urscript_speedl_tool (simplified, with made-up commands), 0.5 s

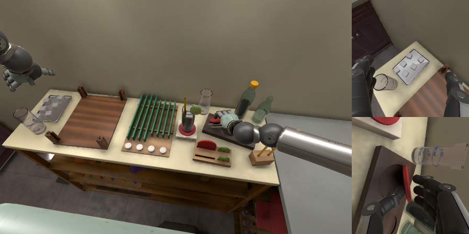R 213 636 475, -8 67 74, -8 -74 67, 14, tips 0 -18 145, 23 13 147, 0 13 147, -23 13 147. L -596 455 554, -52 70 48, 77 15 62, 126, tips 0 76 145, 23 -74 147, 0 -74 147, -23 -74 147. Base. Head 8 52. Camera 722, 0 79 61, 100 0 0

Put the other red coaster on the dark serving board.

right: speedl(in_tool([0.000, 0.008, -0.038, 0.00, 0.00, 0.00]), a=5)
right: rq_move(228)
right: set_thumb([0.000, 0.000, 0.000])
right: set_index([0.000, 0.000, 0.000])
right: set_middle([0.000, 0.000, 0.000])
right: set_ring([0.000, 0.000, 0.000])
left: speedl(in_tool([0.000, 0.000, 0.000, 0.00, 0.00, 0.00]), a=5)
left: rq_move(0)
left: set_thumb([0.000, 0.000, 0.000])
left: set_index([0.000, 0.000, 0.000])
left: set_middle([0.000, 0.000, 0.000])
left: set_ring([0.000, 0.000, 0.000])
set_base([0.000, 0.000, 0.000])
set_head([0.00, 0.00])
